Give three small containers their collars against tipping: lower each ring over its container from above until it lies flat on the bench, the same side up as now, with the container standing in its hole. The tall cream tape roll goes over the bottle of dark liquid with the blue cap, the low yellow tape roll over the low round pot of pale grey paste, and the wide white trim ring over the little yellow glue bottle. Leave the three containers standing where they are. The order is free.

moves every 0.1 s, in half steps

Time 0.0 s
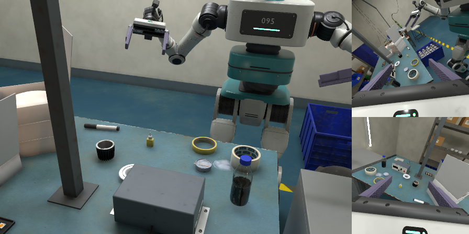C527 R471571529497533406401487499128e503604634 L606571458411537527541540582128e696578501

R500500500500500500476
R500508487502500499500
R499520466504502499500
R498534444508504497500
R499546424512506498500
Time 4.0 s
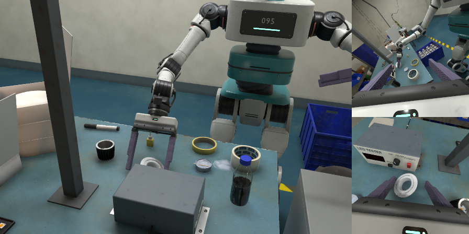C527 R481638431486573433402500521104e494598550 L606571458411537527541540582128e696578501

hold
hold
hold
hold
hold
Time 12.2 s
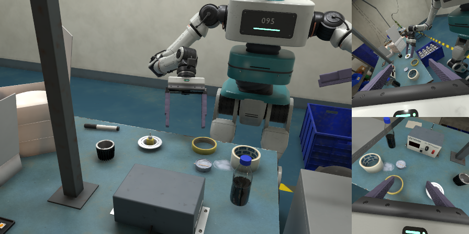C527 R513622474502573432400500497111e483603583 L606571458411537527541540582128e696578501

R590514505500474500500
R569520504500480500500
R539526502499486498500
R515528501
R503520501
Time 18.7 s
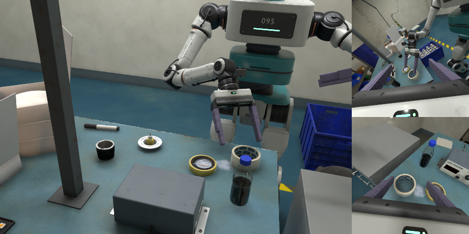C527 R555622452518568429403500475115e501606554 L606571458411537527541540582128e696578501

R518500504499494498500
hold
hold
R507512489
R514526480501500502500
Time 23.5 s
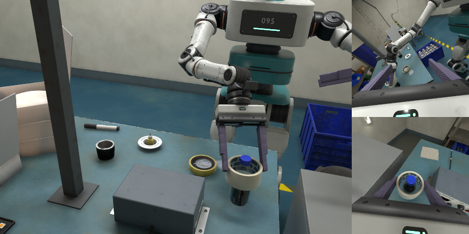C527 R547617405503568427400500495090e516579523 L606571458411537527541540582128e696578501

R503578501e504518507
R501568502e502512506
R498556501
R500542500
R501530502500500500519
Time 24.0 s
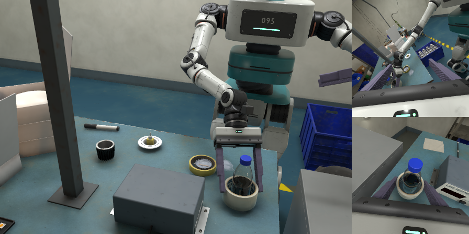C527 R547633405504568427400500495090e518584525 L606571458411537527541540582128e696578501

R501516502
hold
hold
hold
hold
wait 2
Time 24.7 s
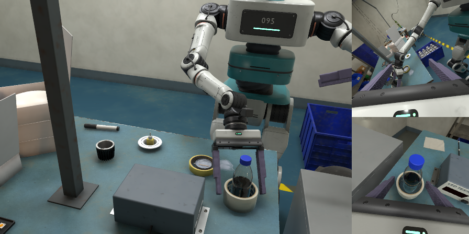C527 R547634406503568427400500495109e519584525 L606571458411537527541540582128e696578501

R501478502
R499456511
R498438530
R496432550
R497432565
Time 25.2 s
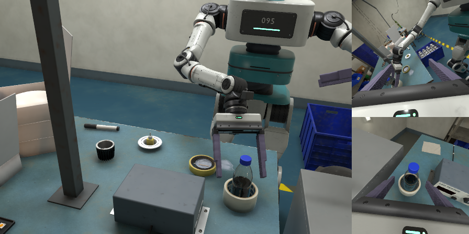C527 R546624410503568427400500495109e510584528 L606571458411537527541540582128e696578501

R498434568
R498442562
R497452554
R498466539
R498476526
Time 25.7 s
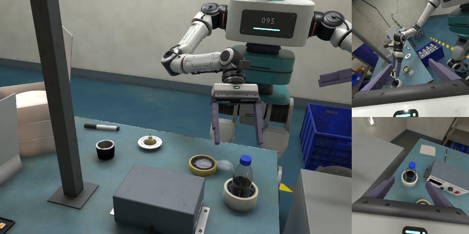C527 R546607427503568427400500495109e499583534 L606571458411537527541540582128e696578501

R500488513
hold
hold
hold
hold
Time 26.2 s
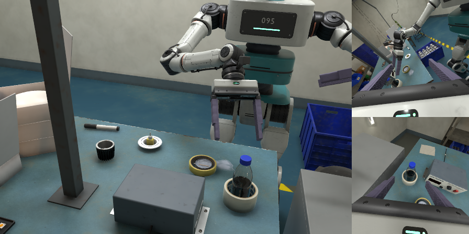C527 R546605429503568427400500495109e498583534 L606571458411537527541540582128e696578501

hold
R500500500
hold
hold
hold
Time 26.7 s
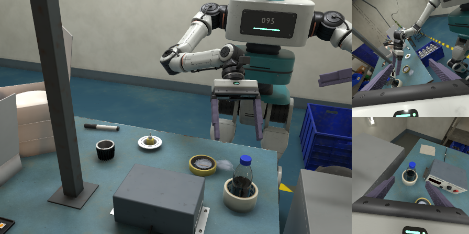C527 R546605429503568427400500495109e498583534 L606571458411537527541540582128e696578501

done
